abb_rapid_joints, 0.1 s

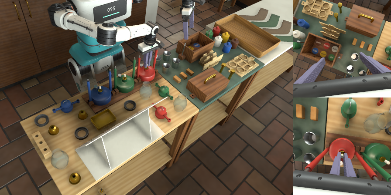R joints 97 -12 -104 88 -82 75 99, 324 135 89, 0 0 -100, 0 -100 0, 11. L joints 113 96 -92 128 -93 100 -120, 345 443 229, 22 13 -97, 50 -87 0, 128. Torso joints 379. Base. Camera 1107 -633 1059, -45 47 -76, 63 77 10
T_ROB_R: MoveAbsJ [97.4,-12.5,-104.3,87.9,-81.9,74.5,98.6], vmax, fine, tool0;
T_ROB_R: g_MoveTo 10.8;
T_ROB_L: MoveAbsJ [112.7,95.9,-92.3,128.0,-92.7,100.4,-119.7], vmax, fine, tool0;
T_ROB_L: g_MoveTo 128.0;
Set_torso [378.7];
Set_base [0.0,0.0,0.0];

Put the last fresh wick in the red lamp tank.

T_ROB_R: MoveAbsJ [97.4,-12.5,-104.2,87.9,-81.9,74.6,98.1], vmax, fine, tool0;
T_ROB_R: g_MoveTo 23.8;
Set_base [-0.2,0.0,0.0];
